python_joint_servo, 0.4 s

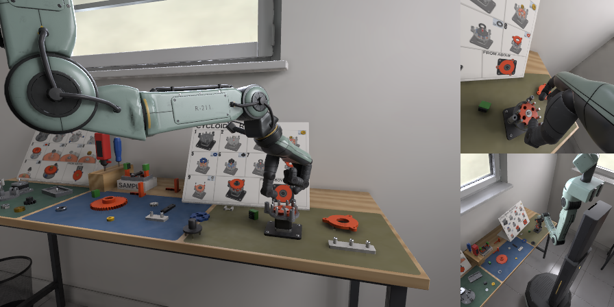R joints 30 -4 99 -5 -58 8, 497 -236 877, 0 0 -100, 80 -60 0, 31, tips 22 21 132, 21 91 133, 8 53 79, -14 51 70. Torso joints 808. Base. Camera -147 -390 1096, 89 42 -17, 43 -90 -1
arm.servo_j([0.525, -0.064, 1.721, -0.083, -1.014, 0.138])
arm.gripper.move(0.031)
arm.move_thumb(0.022, 0.021, 0.132)
arm.move_index(0.021, 0.091, 0.133)
arm.move_middle(0.008, 0.053, 0.079)
arm.move_ring(-0.014, 0.051, 0.070)
torso.move(0.808)
base.move(0.000, 0.000, 0.000)

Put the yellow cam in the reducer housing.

arm.servo_j([0.525, -0.064, 1.732, -0.081, -1.028, 0.136])
arm.gripper.move(0.032)
arm.move_index(0.021, 0.091, 0.134)
arm.move_middle(0.008, 0.052, 0.089)
arm.move_ring(-0.014, 0.048, 0.079)
